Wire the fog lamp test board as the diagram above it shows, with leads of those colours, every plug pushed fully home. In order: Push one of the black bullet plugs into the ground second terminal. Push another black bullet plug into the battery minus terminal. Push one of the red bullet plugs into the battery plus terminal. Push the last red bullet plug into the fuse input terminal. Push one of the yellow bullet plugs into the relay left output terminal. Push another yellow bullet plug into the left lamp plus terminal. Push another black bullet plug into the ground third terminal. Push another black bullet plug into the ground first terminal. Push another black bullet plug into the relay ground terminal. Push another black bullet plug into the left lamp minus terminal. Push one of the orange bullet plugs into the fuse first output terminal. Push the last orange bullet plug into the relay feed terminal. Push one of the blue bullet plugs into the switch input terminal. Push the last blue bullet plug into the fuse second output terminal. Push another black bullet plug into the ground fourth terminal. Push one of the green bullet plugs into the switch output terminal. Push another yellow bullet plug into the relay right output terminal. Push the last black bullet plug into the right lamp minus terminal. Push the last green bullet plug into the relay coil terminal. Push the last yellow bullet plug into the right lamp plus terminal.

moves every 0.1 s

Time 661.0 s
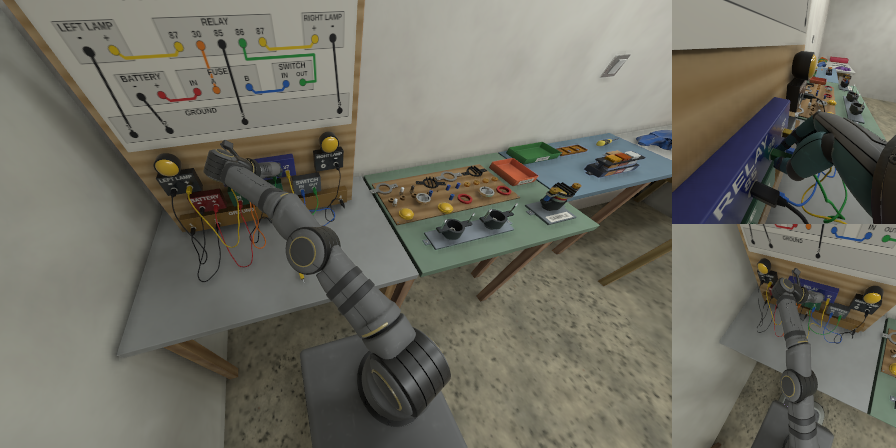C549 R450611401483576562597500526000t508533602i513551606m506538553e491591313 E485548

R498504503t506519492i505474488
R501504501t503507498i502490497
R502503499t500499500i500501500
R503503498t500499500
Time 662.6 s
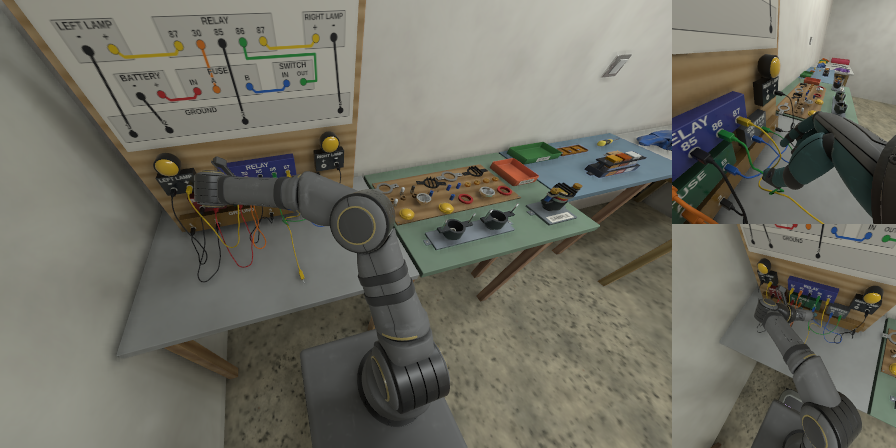C549 R456607371481577561595500531023t512515604i512564605m506536562e514563305 E485548

R509508429494496498500
R511513431492495497500
R515521435490493496500e518481475
R518530442487491495500
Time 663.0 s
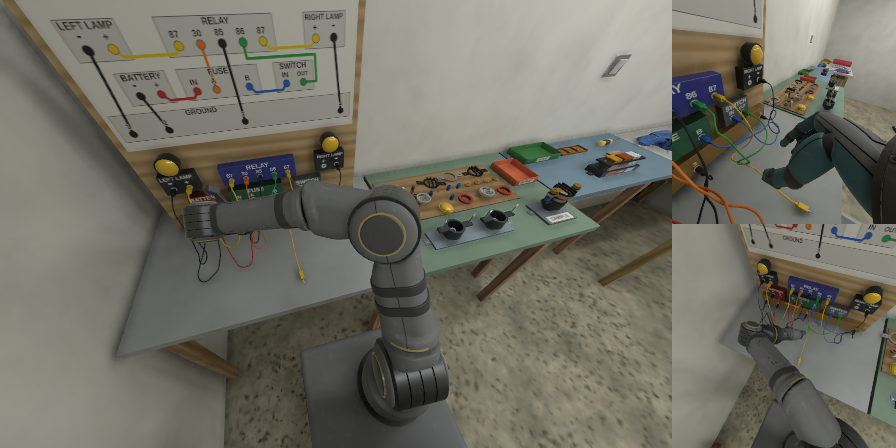C549 R459610349480581554593499536023t512514604i512564605m506536562e519555296 E485548

R522540455483490493500
R525549469481489491500
R526556483480488490500
R526561492480488490500
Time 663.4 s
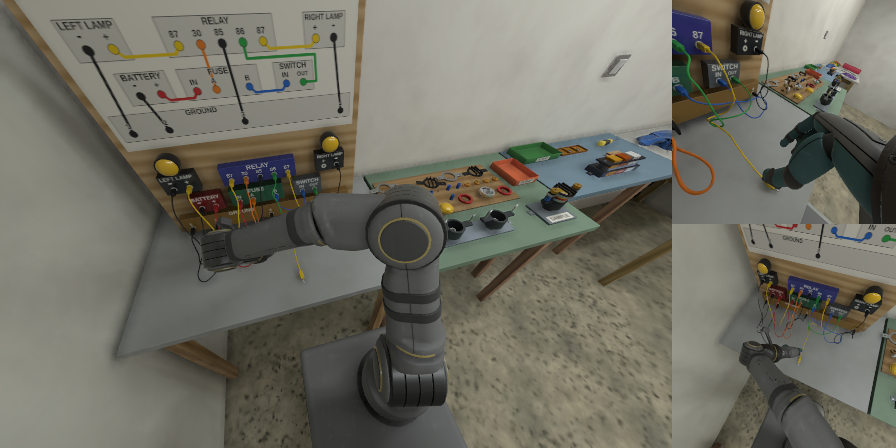C549 R466625336482591536588499547023t512514604i512564605m506536562e524553293 E485548

R524563497482489490500
R520563499485491491500
R514557499489493494500
R508549498493496496500
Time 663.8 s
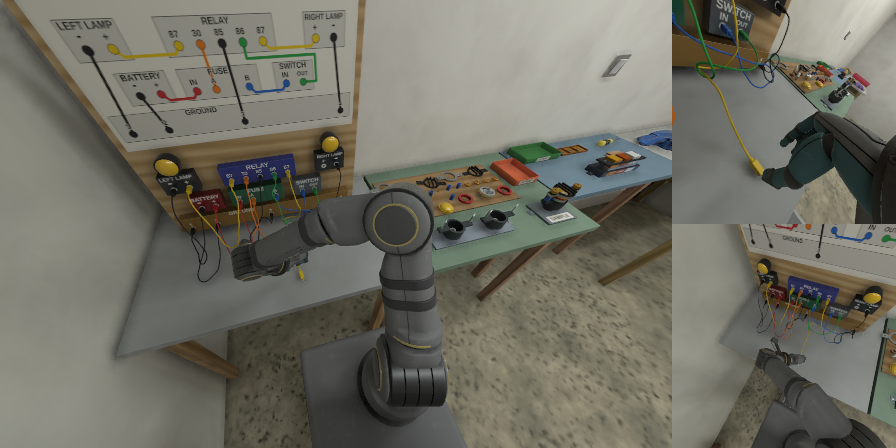C549 R473645335488598518583499556023t512514604i512564605m506536562e524558302 E485548

R505538498496498498500e492519522
R503528499498499499500
R502517500
hold
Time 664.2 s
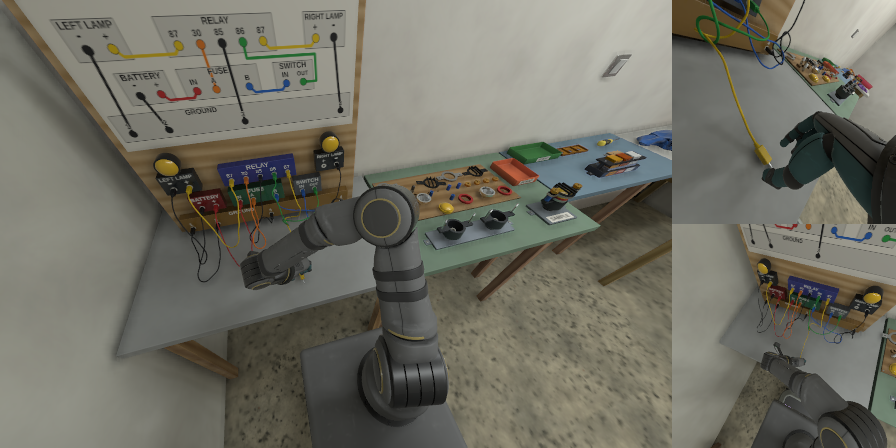C549 R474656334490598514582500558023t512514604i512564605m506536562e522563308 E485548

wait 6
R501499501
hold
hold
hold
R500502506500505500500t500505500i500495500
